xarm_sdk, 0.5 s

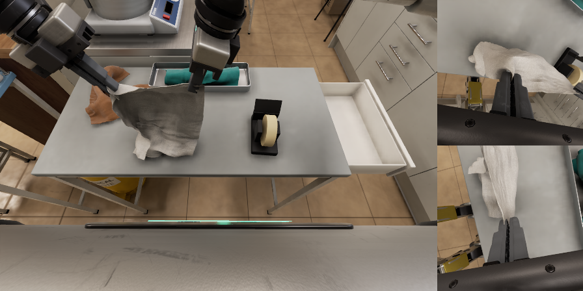R 382 50 990, 0 36 -93, 100 0 0, 2. L 381 219 988, 0 -43 -90, 17 -89 42, 3. Base. Head 0 62. Camera 104 0 1254, 47 0 -88, 0 -100 0
right.set_servo_cartesian([381.9, 49.5, 990.2, -180.0, -21.3, 89.8])
right.set_gripper_position(15)
left.set_servo_cartesian([380.7, 218.9, 988.4, 155.0, 4.4, 9.0])
left.set_gripper_position(22)
base.move(0.0, 0.0, 0.0)
head.move(0.1, 62.0)

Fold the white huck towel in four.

right.set_servo_cartesian([419.5, 49.7, 957.7, -179.7, -20.1, 89.7])
right.set_gripper_position(2)
left.set_servo_cartesian([419.1, 219.1, 956.4, 155.0, 4.2, 9.0])
left.set_gripper_position(32)
head.move(0.3, 61.9)
